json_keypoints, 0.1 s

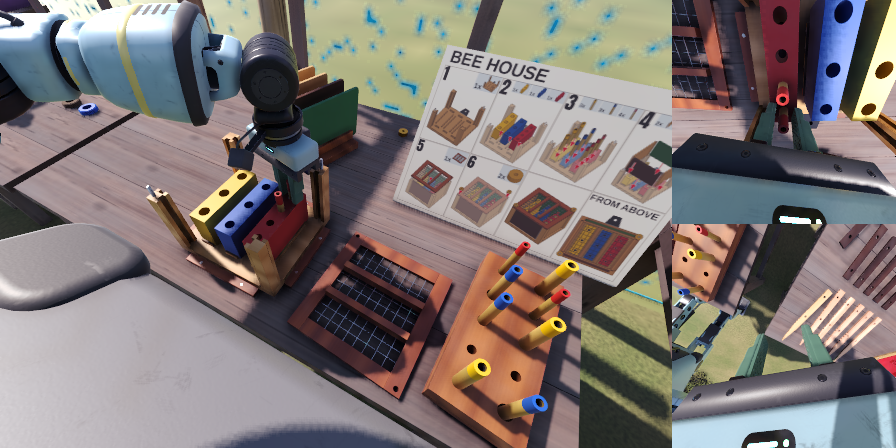R 440 -368 301, 0 0 -100, 70 -72 0, 48. L 480 287 99, 1 0 -100, 24 97 0, 23. Base. Head 29 52. Camera 190 37 478, 55 30 -78, 48 -88 0
{"right": {"points": [440.4, -368.0, 420.9, 416.3, -343.3, 301.0, 463.9, -392.3, 300.8]}, "left": {"points": [479.2, 287.2, 219.3, 485.1, 307.8, 99.3, 474.6, 266.1, 99.3]}, "base": [0.0, 0.0, 0.000], "head": [0.500, 0.899]}

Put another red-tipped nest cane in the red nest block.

{"right": {"points": [440.2, -368.3, 421.7, 416.2, -343.5, 301.8, 463.8, -392.5, 301.6]}, "left": {"points": [478.8, 286.9, 227.7, 484.7, 307.4, 107.7, 474.2, 265.6, 107.8]}, "base": [0.1, 0.0, 0.000]}
